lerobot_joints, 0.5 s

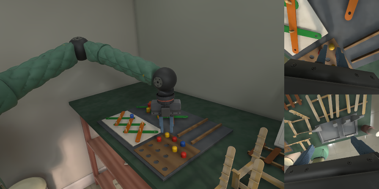R joints -19 123 23 104 120 -83 25, 679 -511 255, 0 0 -100, 0 -100 0, 110. L joints 109 31 -109 110 -78 76 -57, 702 33 46, 0 0 -100, 75 -66 0, 26. Torso joints 461. Base. Camera 309 -445 422, 49 80 -34, 83 -54 -9
{"right_j1.pos": -19.0, "right_j2.pos": 123.2, "right_j3.pos": 23.0, "right_j4.pos": 104.4, "right_j5.pos": 120.3, "right_j6.pos": -82.8, "right_j7.pos": 24.7, "right_grip.pos": 100, "left_j1.pos": 108.6, "left_j2.pos": 31.4, "left_j3.pos": -109.3, "left_j4.pos": 110.1, "left_j5.pos": -78.5, "left_j6.pos": 75.9, "left_j7.pos": -56.9, "left_grip.pos": 24, "t1.pos": 460.7, "forward.pos": 0.0, "left.pos": 0.0, "turn_left.pos": 0.0}

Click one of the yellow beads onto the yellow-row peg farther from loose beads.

{"right_j1.pos": -19.0, "right_j2.pos": 123.2, "right_j3.pos": 23.0, "right_j4.pos": 104.4, "right_j5.pos": 120.3, "right_j6.pos": -82.8, "right_j7.pos": 24.7, "right_grip.pos": 100, "left_j1.pos": 107.4, "left_j2.pos": 31.2, "left_j3.pos": -109.8, "left_j4.pos": 110.1, "left_j5.pos": -79.8, "left_j6.pos": 75.1, "left_j7.pos": -56.6, "left_grip.pos": 24, "t1.pos": 460.8, "forward.pos": 0.0, "left.pos": 0.0, "turn_left.pos": 0.0}
